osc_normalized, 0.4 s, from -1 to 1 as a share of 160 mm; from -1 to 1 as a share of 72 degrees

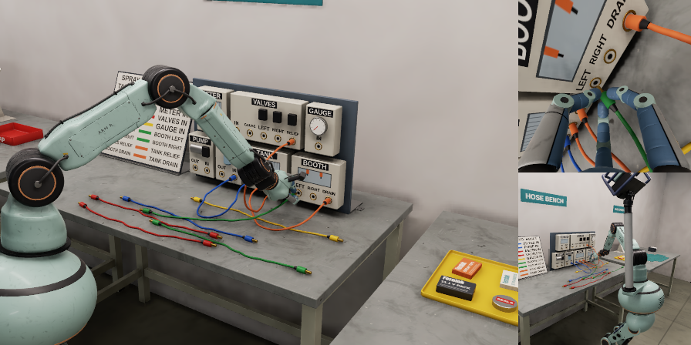R 659 -305 66, 82 -3 -57, -57 3 -82, 13, tips 0 -15 147, 13 5 146, -14 5 146. Base. Camera -787 -1092 748, 79 50 -35, 53 -85 1

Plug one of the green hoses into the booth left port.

[0.112, 0.016, -0.037, 0.003, 0.008, 0.007, 0.99, 0.000, 0.000, 0.000, 0.000, 0.000, 0.000, 0.000, 0.000, 0.000, 0.000, 0.000, 0.000]
